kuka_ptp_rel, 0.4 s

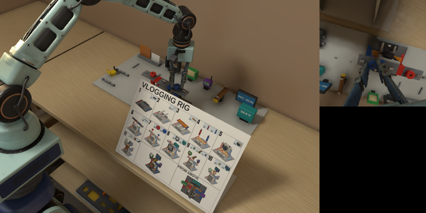R joints 1 50 -27 74 24 60 -62, 613 -177 165, 2 0 -100, -51 86 -1, 25. Torso joints 421. Base. Camera -198 -658 912, 60 41 -69, 61 -79 5

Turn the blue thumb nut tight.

PTP_REL {A1 -5.37, A2 3.25, A3 -10.67, A4 -0.79, A5 9.39, A6 3.39, A7 45.42}
GRIP(0.4)
